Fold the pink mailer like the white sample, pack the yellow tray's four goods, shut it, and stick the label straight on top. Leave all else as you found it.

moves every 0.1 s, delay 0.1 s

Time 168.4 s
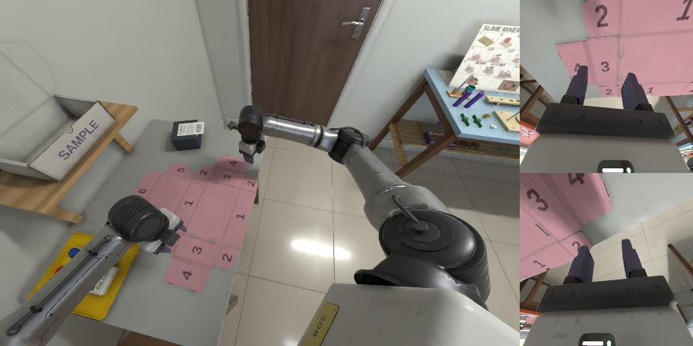C558 R491641358501600502549498587042e572608343 L435635277499600498549502587050e399589207

R453511507501493500462 L484517489499492500460
R453511507501492500500 L484517490499492501463
R453511507501492500500 L484517489499493501500
R453511506501492500500 L484517489499493500500
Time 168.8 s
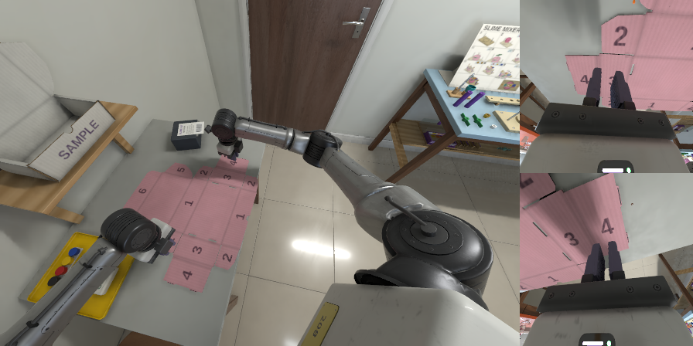C558 R470645361502600503539497592006e551611342 L428642273499600496539504592014e397593200

R453511506501492501500 L484517489500492500500
R453511507501493501500 L484517489500492501500
R457511506501493500500 L485515490499493501500
R473506504 L490509494499496500500
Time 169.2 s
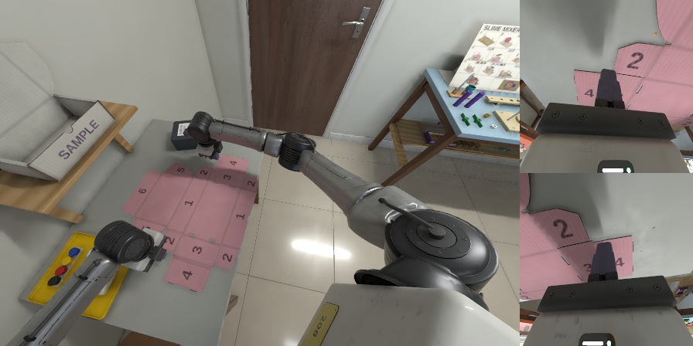C558 R449650364502600504528496596000e529609338 L421650268498600495528505596000e396596193

hold
hold
hold
R500501499
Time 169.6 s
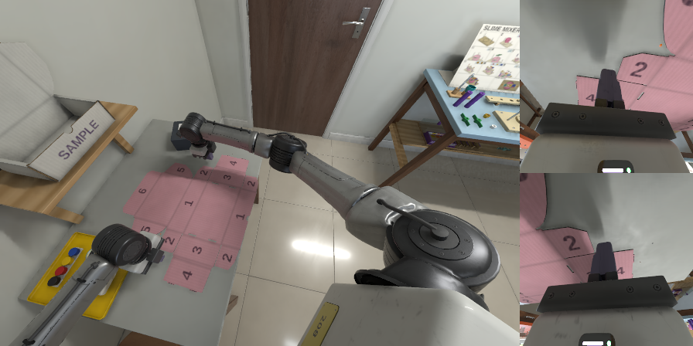C558 R445651364502600505526495597000e521607335 L420651267499600495526505597000e396597191

hold
hold
hold
L501500500
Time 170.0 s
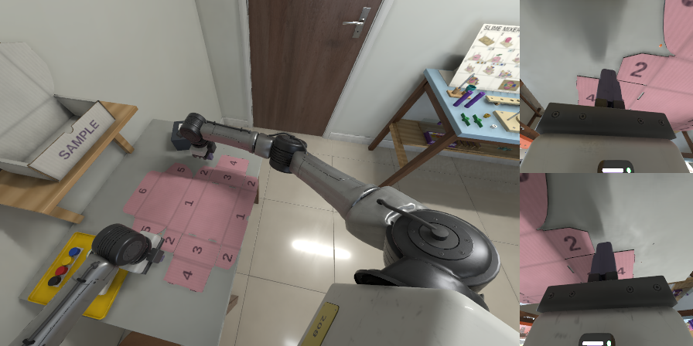C558 R445651364501600505526495597000e522607335 L419651267499600495526505597000e396597192

R501501500 L501500500
hold
R500500501
hold
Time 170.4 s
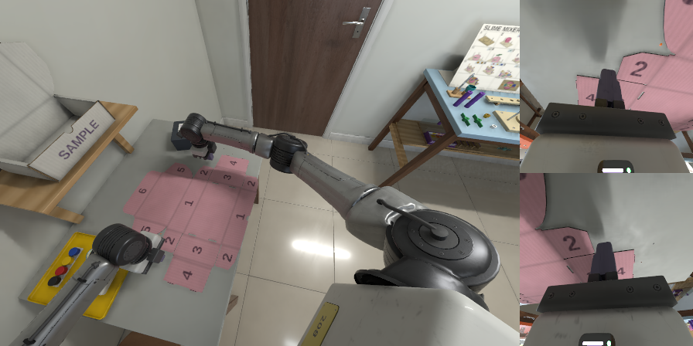C558 R445651364501600505526495597000e522607335 L420651267499600495526505597000e396597192

hold
R499512497501499500500 L499512502
R498523496 L499524504e504508504
R499524496 L500525503
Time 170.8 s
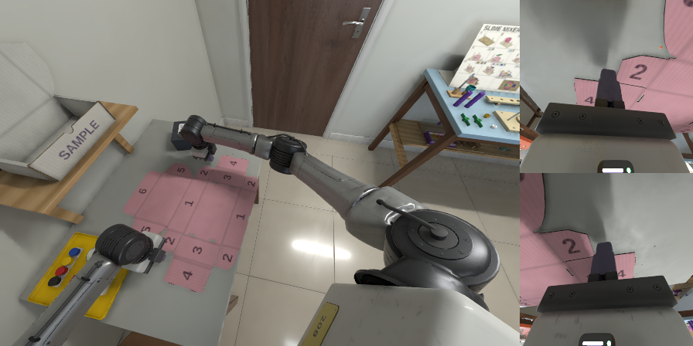C558 R445655364501600505525494597000e522608335 L419655267499600495526506597000e396598192

R499517498 L500517501
R500509500 L500509501
hold
hold
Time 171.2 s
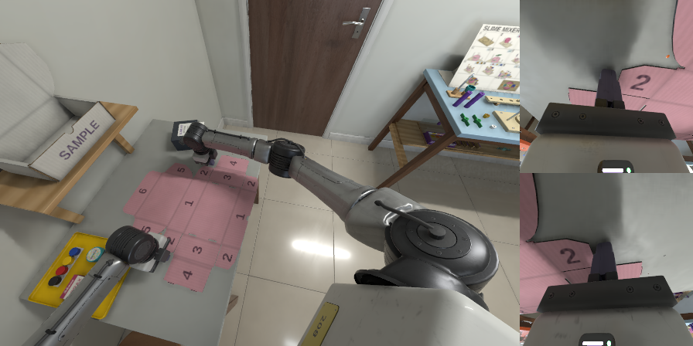C558 R445660363501600505525495597000e521611333 L419660268499600495526505597000e398601193

R499503497 L501503504
R498501493 L502500508
R497500490 L503500511501500500500
R498500491 L502500508
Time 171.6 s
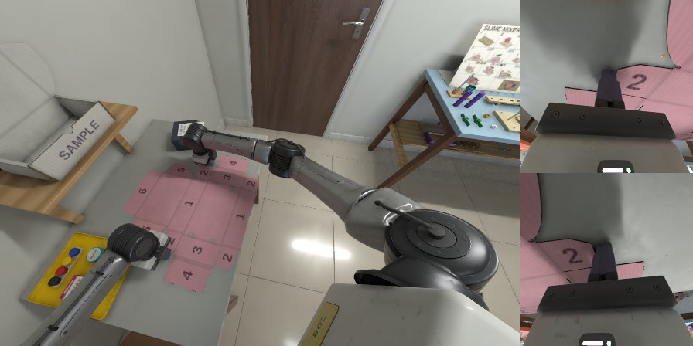C558 R444659361502600506525494597000e521611333 L420660270499600494525506597000e398601194

R499500495 L501499504
R499499496
R498496496498500501500 L501495503502500500500
R498492495497500501500 L501491504503500499500
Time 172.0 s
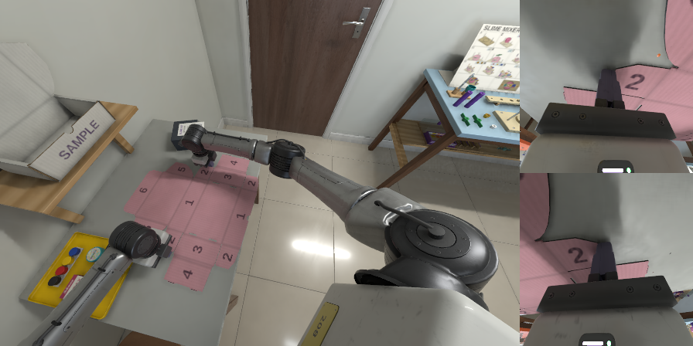C558 R444659361502600506525494597000e521611333 L420660271498600494525506597000e398601196

R497486494496499501500 L501485505505500499500
R497483492495499502500 L502482507505500499500
R496481488 L504479511504500499500
R497482488 L504480511502500499500
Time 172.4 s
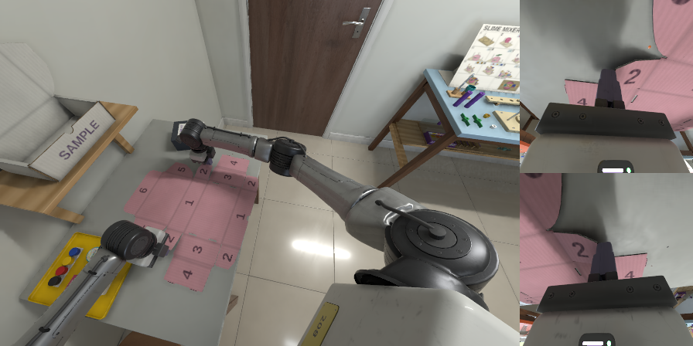C558 R444653359500600502526498597000e522610334 L420653272499600498525502597000e398599195

R500491502501499500500 L500490497499500500500
R504505517504500499500 L496505482496500501500
R504520515 L497521484e499505492
R501529503e499507496 L499530496
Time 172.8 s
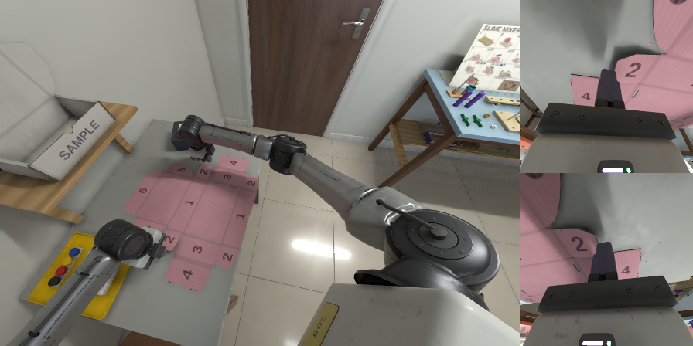C558 R444652362501600505525495597000e521608334 L420652269499600496525505597000e397597194

R499521494498500501500 L502520506502500500500
R498505492495500501500 L503505509505500499500
R498494493 L501494508
R498488493 L500487507
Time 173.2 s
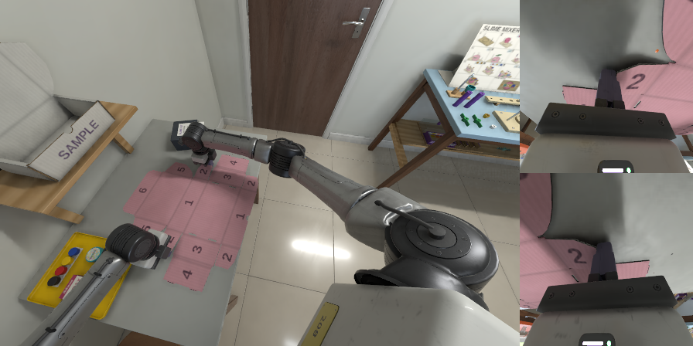C558 R444658360500600501526499597000e521610333 L420658271500600499526501597000e398600194

R497484490499499501500 L502483509501500500500
R496482487498499501500 L504481512502500500500
R496482483497499501500 L505481516503499499500
R495484480497500500500 L505483520503499499500
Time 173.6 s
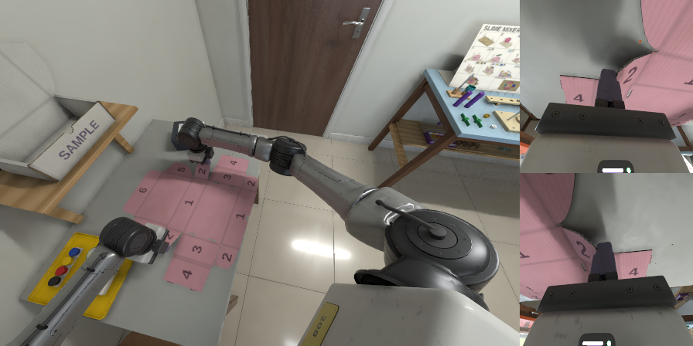C558 R443651356499600499525501597000e522609334 L421651275500600501526499597000e397598196

R495488476497500500500 L506487523503500500500
R494490474497500501500 L507490525503500500500
R494495474497500501500 L507494526503500499500
R493500474497500501500 L507500526503500499500
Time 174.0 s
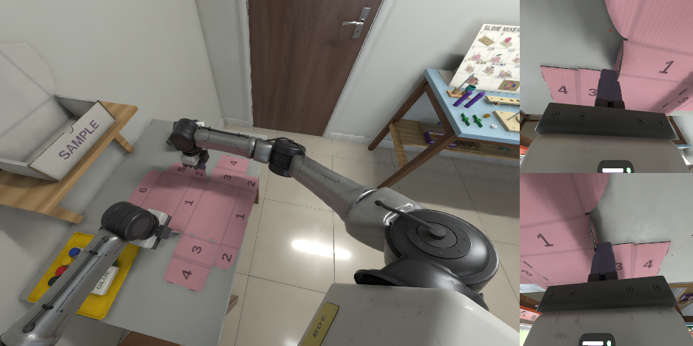C558 R440646346498600495525505597000e521610333 L424646285501600505525495597000e399596203

R493506475497499500500 L506506524503500499500
R494511477497499500500 L506510522503500499500
R496516480 L505515519
R497519484499500501500 L504519515502500500500e509506513
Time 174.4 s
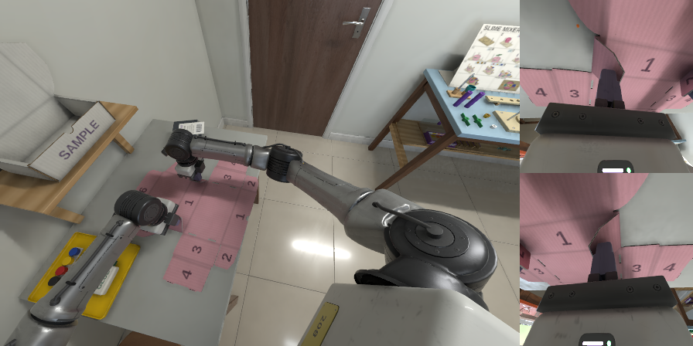C558 R438649336498600491525509596000e519614330 L427649295503600509525490596000e404598211

R498519490 L503520510
R499518495499500500500 L501518505
R499513498 L501513502
R500507499 L500507501
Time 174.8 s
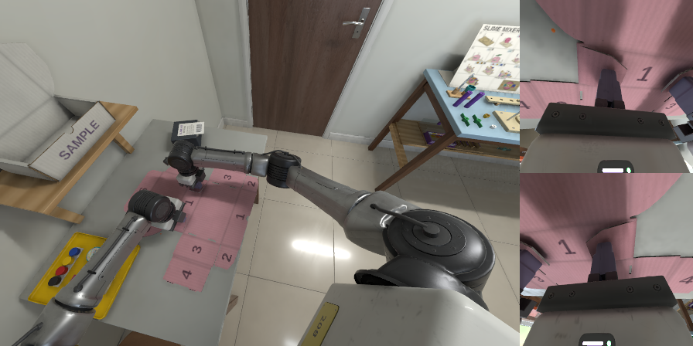C558 R437657332497599490525510596000e519618327 L428657299503599510525489596000e407601215

R500503500
R501500502 L499499498
R504487513502500499500 L496486487498500501500
R508472528504500499500 L493472472496500501500
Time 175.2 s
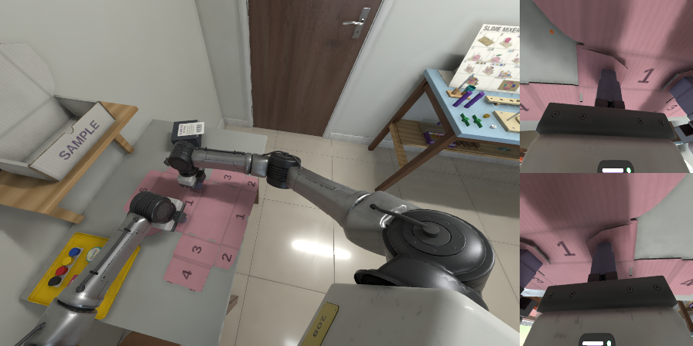C558 R437656334498600491525509596000e519617328 L427655297502600509525490596000e406601214

R511470539506500499500 L492471461494500502500
R518479542508500498500 L496479455492500502500
R534491529506501498500e530493519 L515491458493500501500e489493479
R548500512503500499500 L535500465e496501489
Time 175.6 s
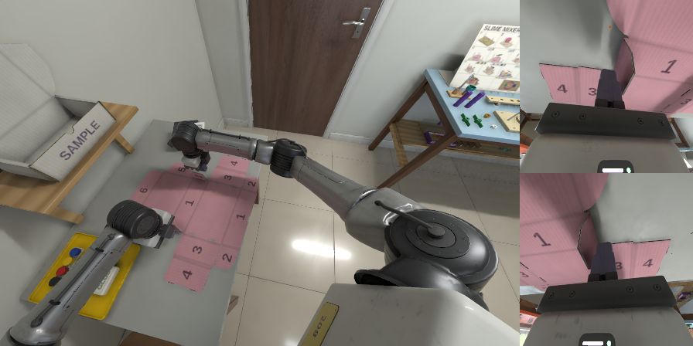C558 R444646349499600500525501597000e522611333 L426646281500600501525499597000e400597205

R555505505502500499500 L546504470498500500500e500507494
R554504504 L547504470498500500500
R551504504501500500500 L544503470498500500500
R551504504502500500500 L544504471498500500500
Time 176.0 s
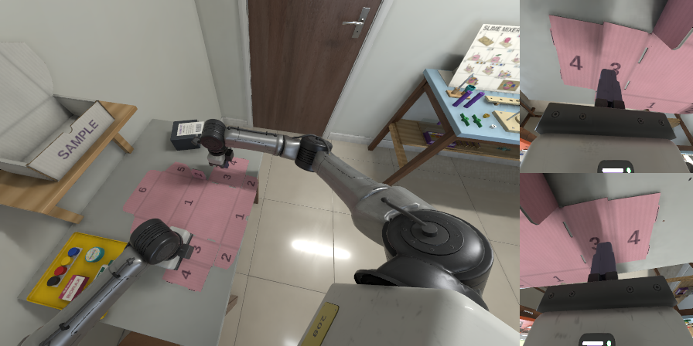C558 R466647351500600503525497597000e543613340 L444647268499600499525502597000e399599201

R553504504 L545504471498500500500
R552506504501500499500 L544506472498500500500e509512509
R541515503 L535515478498500500500
R526524502 L524524485
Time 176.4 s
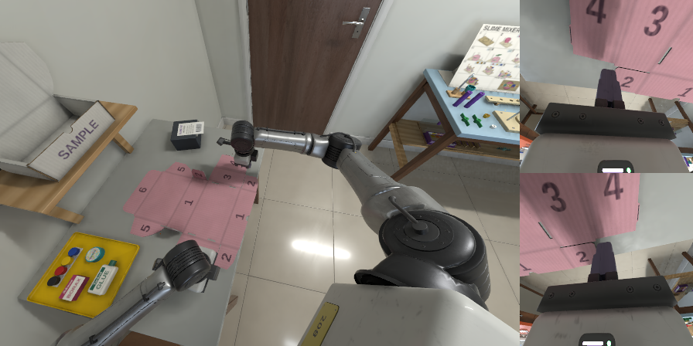C558 R489650353501600505525495597000e566613342 L463650256499600496525504597000e402604202

R512526500 L511525492
R503522499 L503521498
R499512500 L499512501
R499503501501500500500
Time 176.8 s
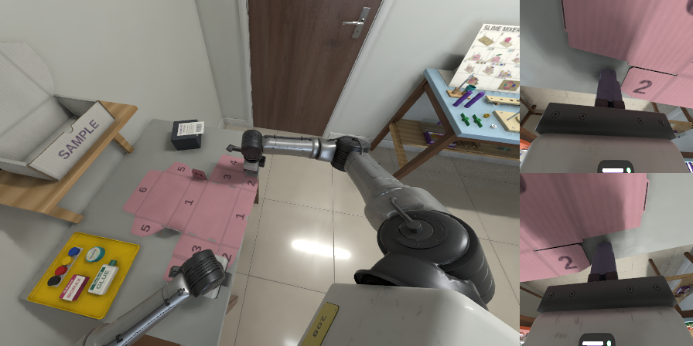C558 R494659353501600505525495597000e574614340 L467660253499600495525505597000e405611202

hold
hold
R498502492 L500501509
R496501485500501500500 L501500517500501500500
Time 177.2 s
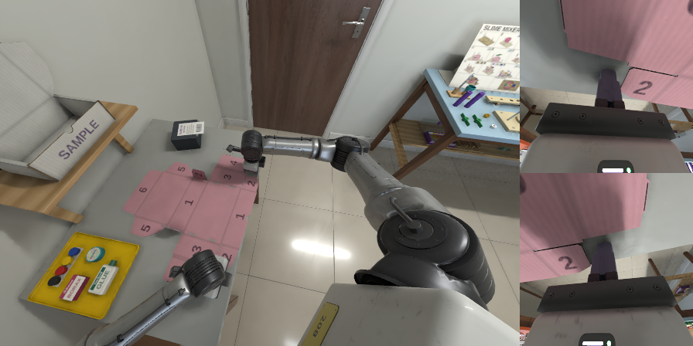C558 R494659353501600505525494597000e574614340 L467659253499600495525505597000e406612202

R496501484 L502500517
R498501489 L502500510
hold
R499500496 L501499503
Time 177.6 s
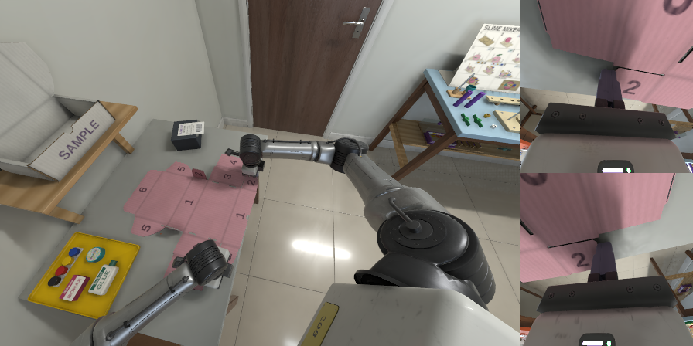C558 R493659348502600506526494596000e573616339 L468659258499600495526506596000e408611206

R499497496498500501500 L501495503
R499492495497500501500 L501491504503500499500
R498487494496500501500 L501486506505500499500
R497483492495499502500 L501482507505500499500
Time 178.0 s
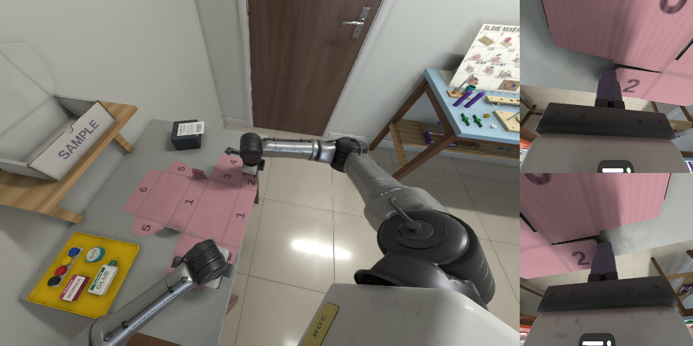C558 R493657348501600504527495596000e574615340 L468657258499600496526504596000e407611207

R496481489 L502480511504500499500
R496481489 L503481511502500500500e499488511
R500492502501500499500 L499490497499500501500
R504505517504500499500 L495504482496500501500
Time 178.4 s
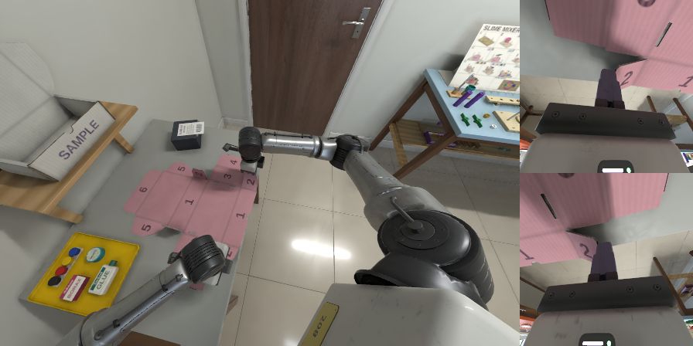C558 R492649345500600502526499597000e573613341 L469649261499600499526501597000e406607209

R504520515 L496520483
R501529503 L499530496
R499521494498500500500 L502521506502500500500
R498505492496500501500 L502505509505500499500
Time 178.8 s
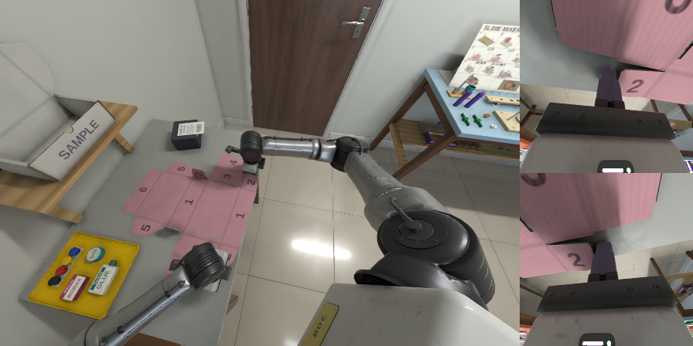C558 R493658349501600504526496596000e574615340 L468658257499600496526505596000e406610205

R497493493496500501500 L501493509
R497488494 L501488507
R497484491 L502483509501500500500
R497482487499500501500 L503481512502500500500
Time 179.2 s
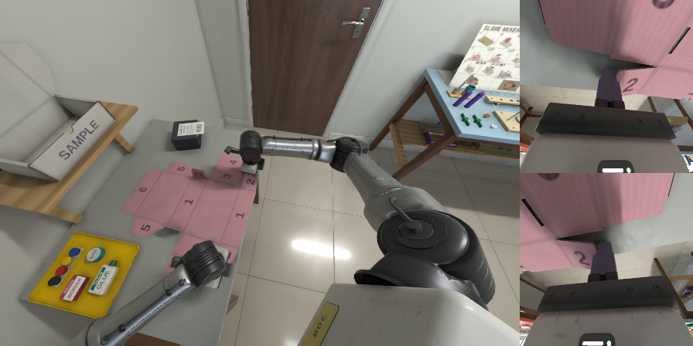C558 R492655346500600500526499596000e573615340 L468655260500600500526500597000e407610206

R496482483498500501500 L504481516503500499500
R495484480497500501500 L505483519
R494487477496500501500 L506487523503500499500e505490519
R493491474 L507491525503500499500e507492519
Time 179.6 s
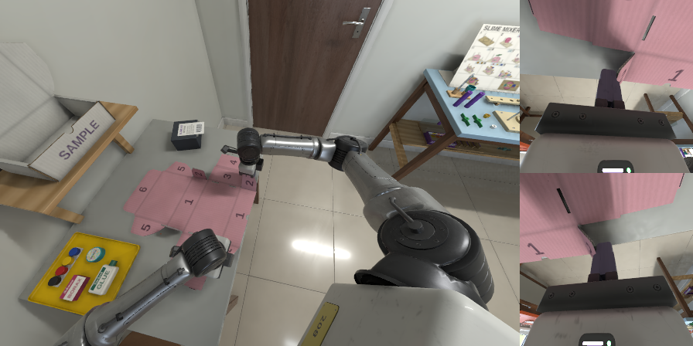C558 R490648339499600498526503596000e572614340 L470648267501600503526497596000e408607211

R492495473497500501500 L507495525503500500500
R493500474497500501500 L507499525503500500500
R494506475497500500500 L507505525503500499500
R494511477497500500500 L506510523503500499500
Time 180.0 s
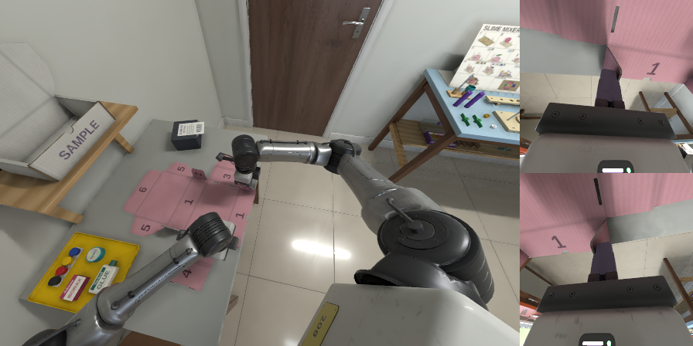C558 R487647328498600494526507596000e568617339 L473646278502600507526493596000e411605219

R495516480497499501500 L505515519
R496519485 L504519515502500500500
R498519491 L503520510
R498517494 L502518504
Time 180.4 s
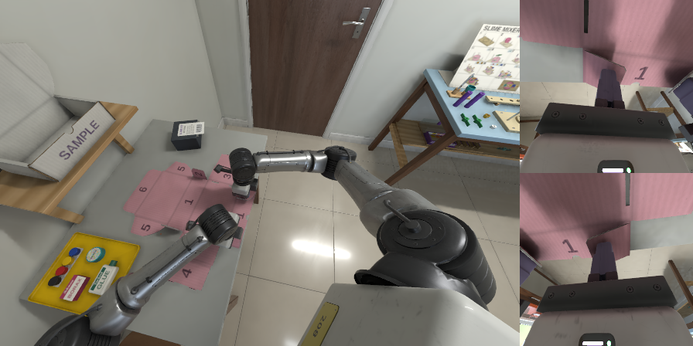C558 R485654320497599490526510596000e566622336 L475653286502599510526490596000e416609223

R499513497 L501512502
R500508499 L500507501
L500503500
R500502501 L500500499
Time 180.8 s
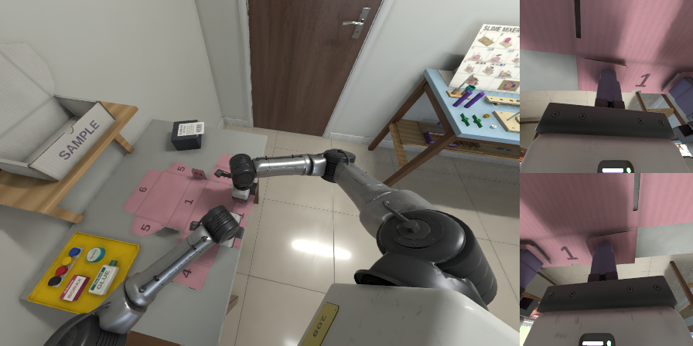C558 R485658319497599490526510596000e566624335 L476658287502599510526489596000e418611223

R501491504 L499490496
R503479510 L497478490e490488498
R505474520502500500500e504482512 L494474482498500500500
R507476528503499499500 L492477475497500501500
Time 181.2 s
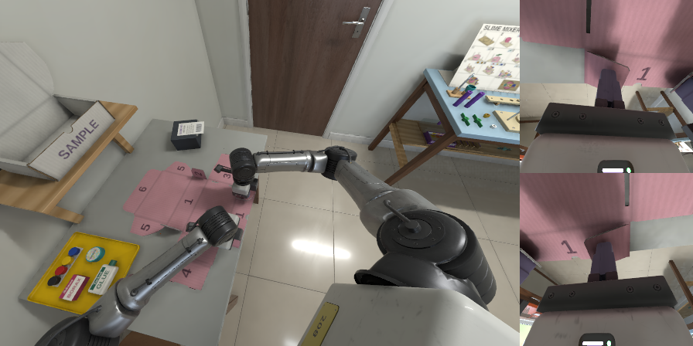C558 R486652322497600491526510596000e566622336 L475651284502599510526490596000e416609223

R508478532506495498500 L490485472495500501500
R508480530508489498500 L487494474493500501500
R504481519506485499500e503479511 L481499485494500501500
R500484507503483500540e501479511 L477500497496500501500
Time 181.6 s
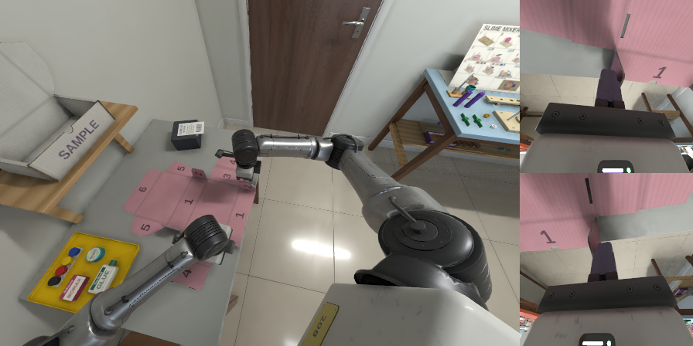C558 R489642335500600499515501599000e569613341 L470646273501600502526497596000e410605217

R499489500502483501540e501485507 L474501505
R500494498502483501540 L474502508500500501540
R500496497502482501540 L479503513500500500540
R500498497502482501540 L485504519500500500540
